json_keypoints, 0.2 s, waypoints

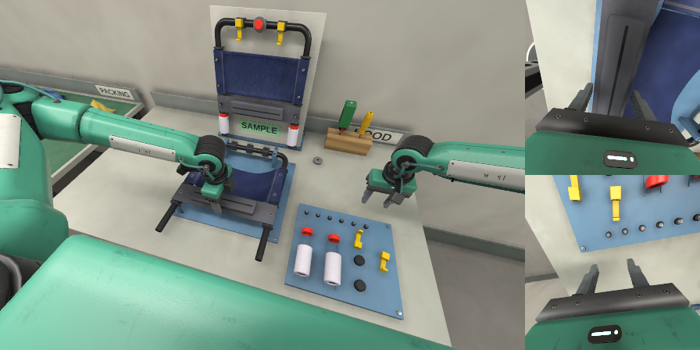R 543 -240 909, -1 -2 -100, 2 100 -2, 54. L 429 233 900, 0 0 -100, 100 -1 0, 72. Base. Head 15 51. Camera 129 20 1452, 61 16 -78, 26 -97 0
{"right": {"points": [544.5, -237.6, 1028.7, 542.9, -277.0, 909.4, 544.1, -202.7, 908.0]}, "left": {"points": [429.0, 232.9, 1020.1, 475.2, 232.5, 900.2, 383.1, 233.4, 900.1]}, "base": [0.0, 0.0, 0.000], "head": [0.262, 0.885]}

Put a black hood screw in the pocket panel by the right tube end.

{"right": {"points": [543.3, -234.4, 1027.6, 541.1, -273.6, 908.3, 544.3, -199.4, 907.0]}, "left": {"points": [429.0, 233.3, 1025.3, 475.2, 232.9, 905.3, 383.1, 233.8, 905.2]}, "base": [0.1, 0.0, 0.000]}
